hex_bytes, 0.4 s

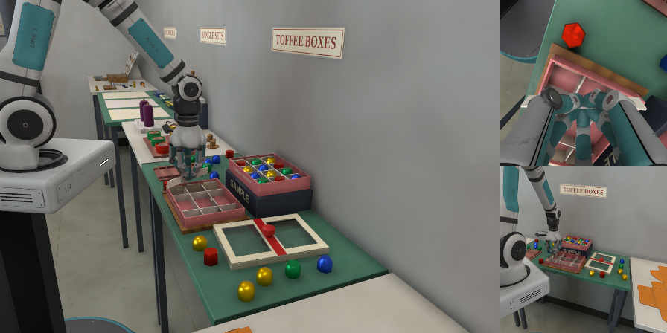R -168 397 1006, -1 100 1, 100 1 -7, 5, tips 0 -13 146, 11 -4 146, 5 8 147, -5 6 147, -10 -3 148. Base. Camera 473, 1 34 94, 100 -3 0

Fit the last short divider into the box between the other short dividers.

55BA548067FA801CBEFFF8008008008008008008118078138008008007FF7F1802800800800
